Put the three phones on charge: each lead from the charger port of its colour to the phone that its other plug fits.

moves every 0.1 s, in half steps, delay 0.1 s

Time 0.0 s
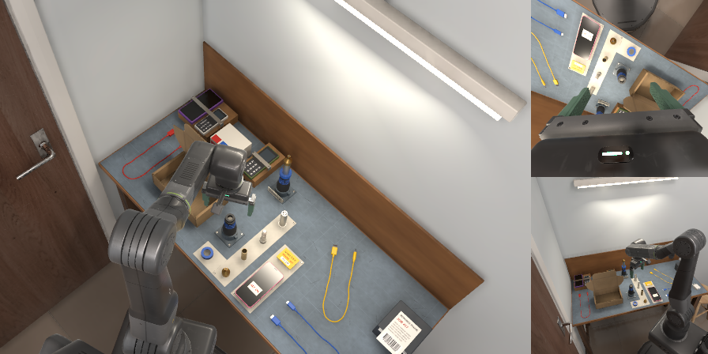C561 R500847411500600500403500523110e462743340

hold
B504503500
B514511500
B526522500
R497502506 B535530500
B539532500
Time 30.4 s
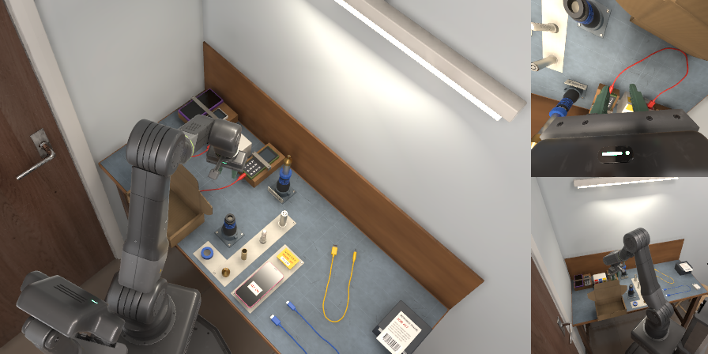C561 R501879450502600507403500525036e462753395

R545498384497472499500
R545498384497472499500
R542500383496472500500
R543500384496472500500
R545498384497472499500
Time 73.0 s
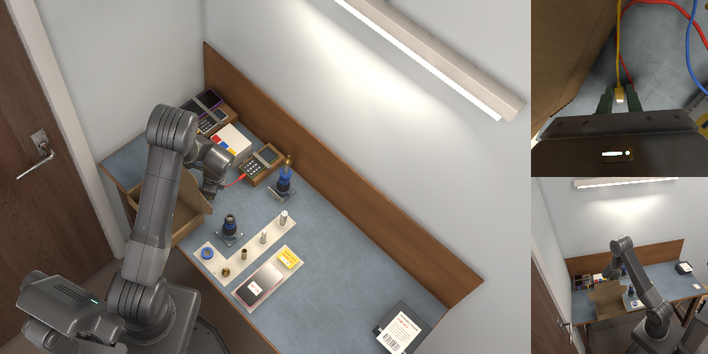C561 R481915456481598504515499599023e467773423

R498506496499500498477
R501502497
hold
hold
hold
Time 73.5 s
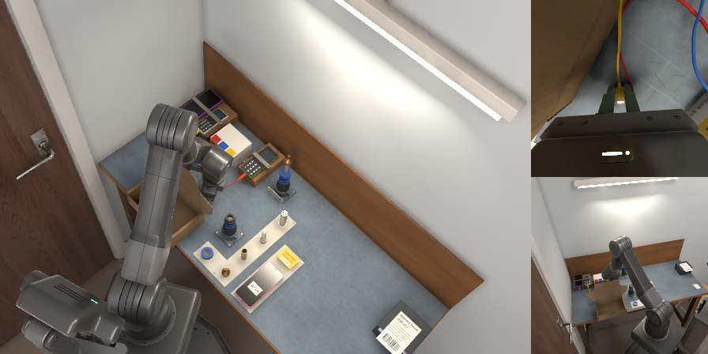C561 R481916455481598503515500599016e467774423

hold
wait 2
R499470498
R500440500
R500410504500492500500
R506398515500480500500
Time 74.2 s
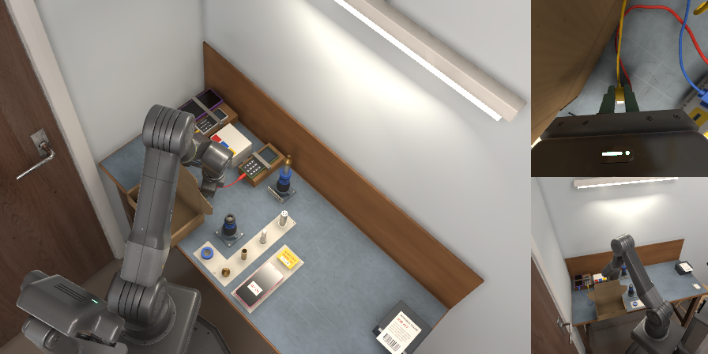C561 R481905456481598503512499599016e464766416

R516432539500456500500
R527478560500434500500
R531504572498424501500
R530510570500422500500
R526518558500430500500
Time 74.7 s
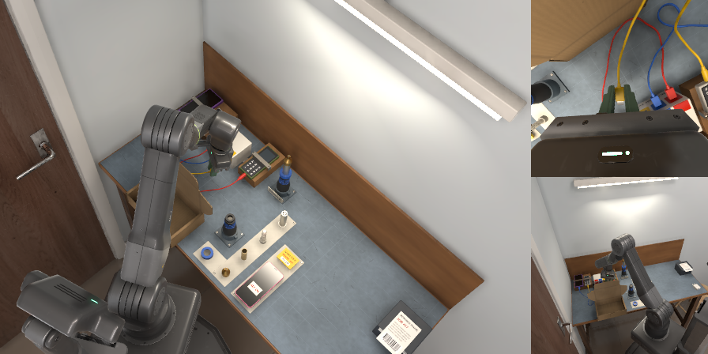C561 R488897472483598492455500590016e465771421

R522528545500442500500
R515534528502462499500
R507534512502482499500
R501522502
hold
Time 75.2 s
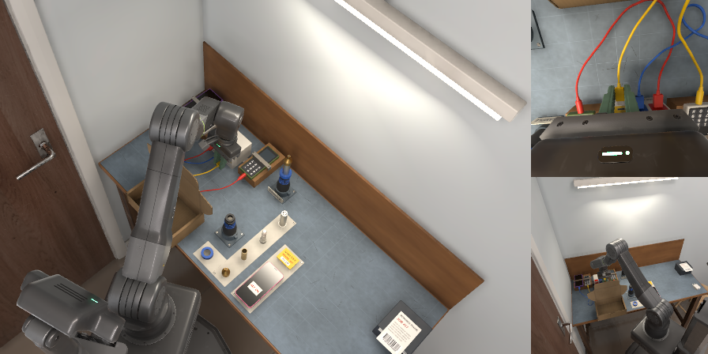C561 R491905479486598487430500572016e467781430

hold
hold
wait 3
R506498503
R512498510500498500500
R515498510
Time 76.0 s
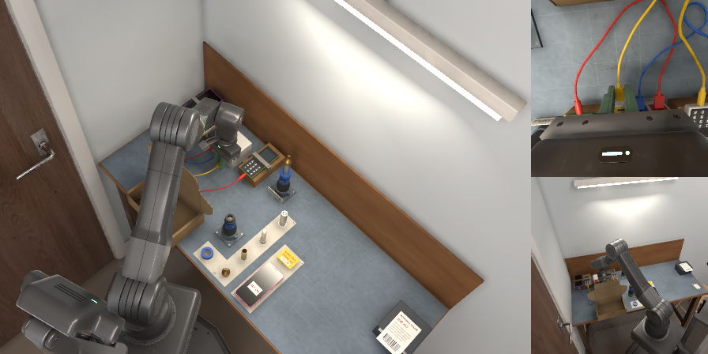C561 R492905479486598487430500572016e468781430

R512498510
R511498508
R512498510
R513498511
R515498515
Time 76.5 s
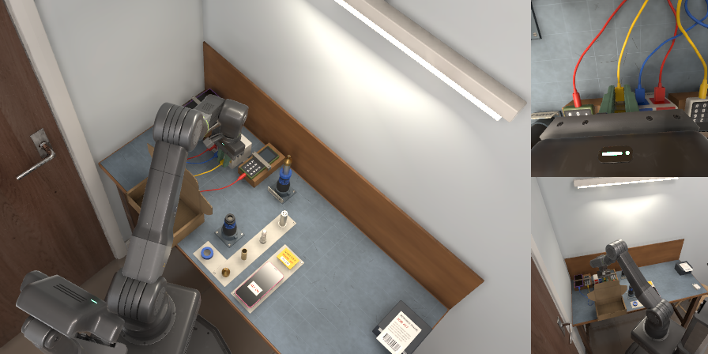C561 R494905481485598486430500571016e469784432

R517498516
R517498516
R518498517
hold
hold
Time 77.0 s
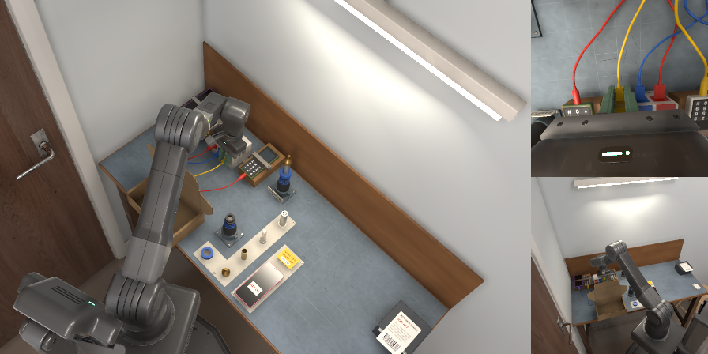C561 R495905482484598484430500571016e470785433

R509498509
R501498502507500496510
R500498500505500497509
R502498499
hold
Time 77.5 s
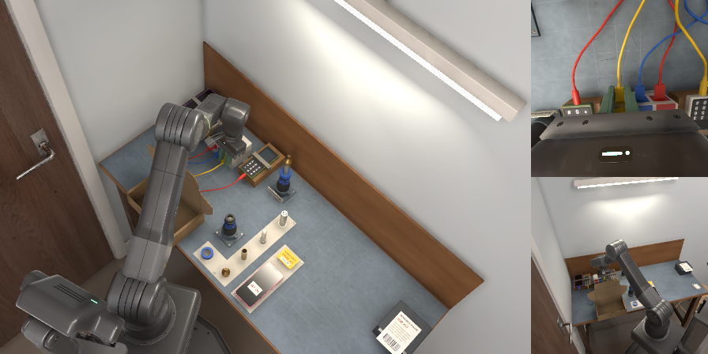C561 R495905482485598486430499572016e470784432

hold
hold
R498494496
R495472498501504497500
R483450502501512497511
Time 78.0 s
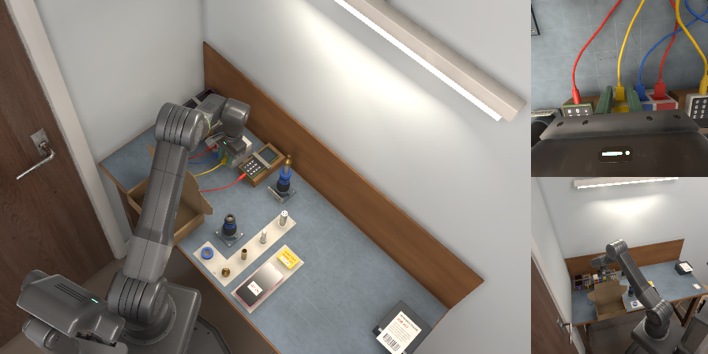C561 R495904482486598487430499572025e469782430

R444448514502524499500
R405462526503532496500
R381476531503538496500
R374484531503540496500
R375486533503540496500
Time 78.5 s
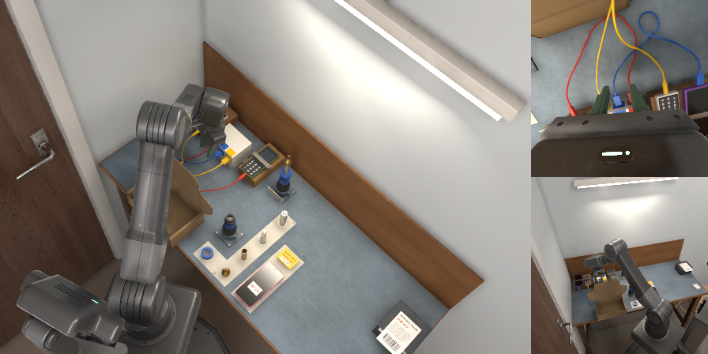C561 R474894488486599493452500588036e454774427

R375486533503540496500
R375488530503540496500
R377488520501540497500
R382490490500542496500
R388492455502542495500
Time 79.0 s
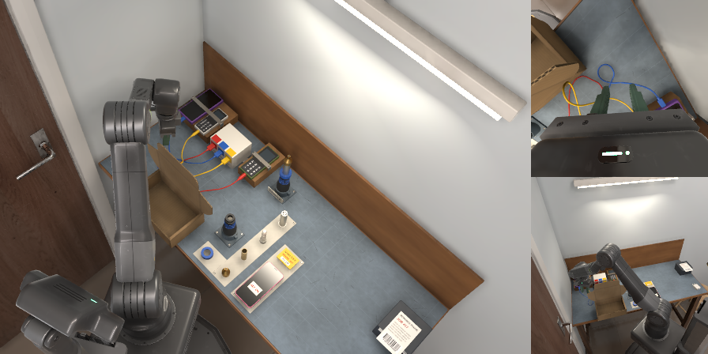C561 R440891496489599499488500599036e435772424

R400496426503542496500
R419496407501542497500
R458496391498544496500
R498492381497544495500
R531490379498542496500
